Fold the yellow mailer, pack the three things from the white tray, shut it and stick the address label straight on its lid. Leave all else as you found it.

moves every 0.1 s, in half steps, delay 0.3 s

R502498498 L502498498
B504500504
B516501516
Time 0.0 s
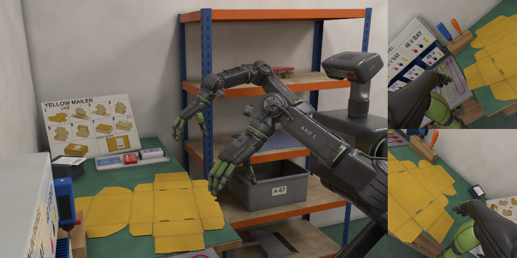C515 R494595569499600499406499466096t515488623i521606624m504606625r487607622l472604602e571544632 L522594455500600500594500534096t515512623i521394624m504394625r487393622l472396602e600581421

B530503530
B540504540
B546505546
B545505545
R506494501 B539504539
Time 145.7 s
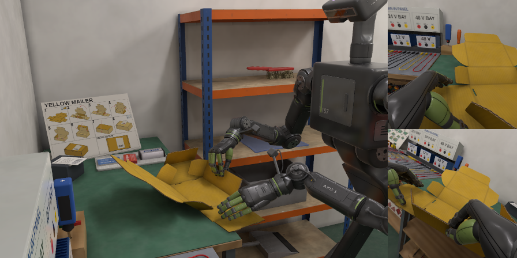C515 R522625545494592460422471445000t515539625i521551626m505551623r488550623l472549609e602613619 L526631496442571541573522564096t515510623i521400626m504396625r487395622l472397603e624614436

R500498498 L500498498500500502500t500499501i500497499m500502500r500502500l500501501
R494496489503504495500 L492496490500502502500
R488496479506506489500 L484494480500506500500t500497501i500498499m499500500r500503500l500502501
R484496472507508487500 L479494475500510500500t500493502m500501500r500502500
R484496472507510487500 L479494475500510500500t500497500i500500499m500503500r500503500
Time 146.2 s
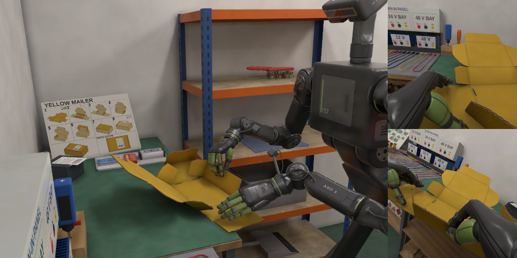C515 R522625545494592460422471445000t515540625i521552626m505551623r487549622l472549609e601613619 L526631496442571541573523564096t515510623i521400626m504396625r487395622l472397603e624614436

R486496472507510487500 L480494477500508500500t500494501i500497499m500502500l500502501
R486496472507508487500 L482492478500508500500t500486502i500502500m500504500r500503500l500503501
R485498474506508489500 L482492478500508500500t500500499i501497499m500503500l500499499e486476472
R485498474505508489500 L480492477500508500500t500501499m500505500r500504500l500502501
R485496474505508489500t505543474i497472486m500493497 L480492477500510500500m500503500l500501501
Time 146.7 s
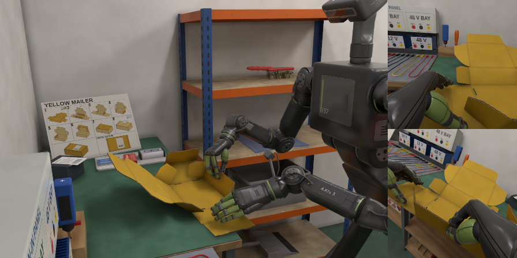C515 R518624539502594466415483450000t516540624i521552626m505551623r487549622l472549609e591616610 L521630490445571545578523559089t515504625i520403627m504399625r488399622l472399604e622609430

R487496475506508489500 L482494478500508500500i500495498r500502500
R493498484 L491496486500504500500l500502501
R499498496 L499496496t500499500i500494498
R502498500500500500500 Lt500493501i500495499m500502500
Lt500501500i500495498m500501500
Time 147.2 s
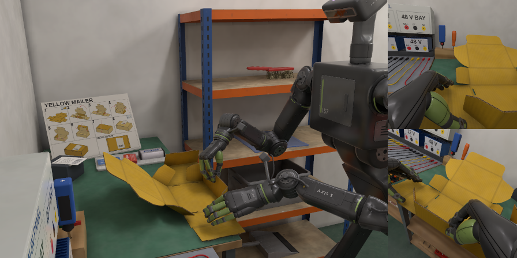C515 R514624532510595470410496456000t516540625i521552626m505551624r487548622l472549609e581616601 L515629484449571549582523552083t515502624i521405627m504404625r488403622l472402605e619603423

Lt500502500i500497498m500499500
Lm500499500
L495496505500504498500t500499500i500501499m500501500r500502500l500502501
L482490515499510494500t500487501i500499500m500505500
L475484521498512489500t500497500i500495498r500504500l501505502
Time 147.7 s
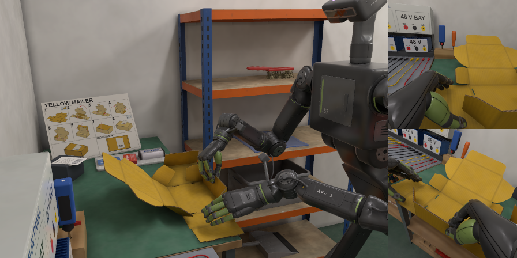C515 R513624531511595470410497456000t516540625i521552626m505551624r487548622l472549609e580616600 L515628484449571549582523552082t515501625i521403627m504405625r488403622l472403606e619603423

L473484523499514487500t500498500i500501498m500505500r500505500
Ri497473486r502493496 L473488523501514486500t500501499m500505500r500505500l501507502
L473490523503514486500m500505500r500505500
L476494524503514486500t500491500i501506499m500505500r500505500l500507501
L478494526505512487500t500503500i500509500m500505500r500505500e452468506
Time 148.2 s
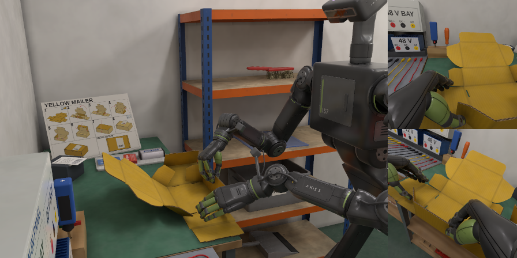C515 R513624531511595470410496456000t516540625i521552626m505551624r487548622l472549609e580616600 L510626488459574553588517544075t515497625i521404627m504409625r488407622l472407608e610598422

L478494534505512487500i500510500m500505500r500505500l500505500
L483496541503512486500i500509500m500505500r500505500l500504500
L489498551505512487500i500504500m500505500r500505500l500504500
L496500554505512487500i500504500m500505500r500505500
L505498550505512487500t503488500i500505499m500503499r500504500
